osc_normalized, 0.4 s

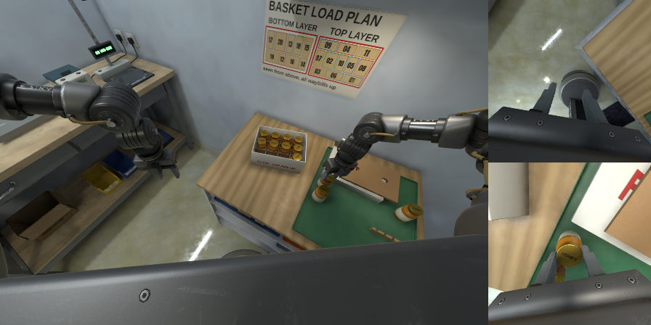R 456 -416 91, 0 0 -100, 8 -100 0, 45. L 442 240 220, 0 0 -100, 0 -100 0, 50. Base. Head -5 55. Camera 122 -6 726, 57 -5 -82, -8 -100 0

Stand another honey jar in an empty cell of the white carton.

[0.001, -0.002, 0.158, 0.000, 0.000, 0.000, 0.38, 0.000, 0.000, 0.000, 0.000, 0.000, 0.000, 0.10, 0.000, 0.000, 0.000, 0.000, 0.000]
